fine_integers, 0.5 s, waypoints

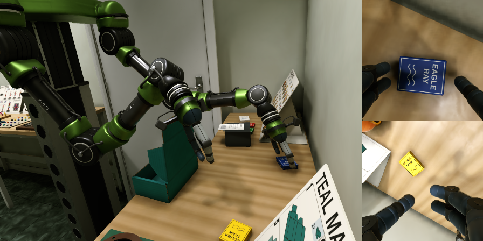R 644 -117 993, 33 -1 -94, -66 71 -24, 20, tips 0 -19 146, 12 18 147, -12 18 146. L 790 219 835, 26 19 -95, 46 -89 -6, 85, tips 0 52 145, 12 -51 147, -12 -50 147. Base. Camera 857 -548 1247, -51 80 -31, 86 50 -13
64395,-11722,99341,-10714,26129,-1934,2025,0,-1922,14588,1152,1827,14669,-1152,1798,14619,79033,21896,83461,-28951,-6889,-4576,8533,0,5193,14542,1152,-5057,14686,-1151,-5042,14697,0,0,0

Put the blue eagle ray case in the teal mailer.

64409,-11721,99315,-10719,26137,-1933,2046,0,-1907,14589,1152,1823,14623,-1152,1827,14628,79230,22055,81648,-28954,-6880,-4584,8568,0,5132,14537,1151,-5062,14683,-1152,-4991,14692,10,-4,1
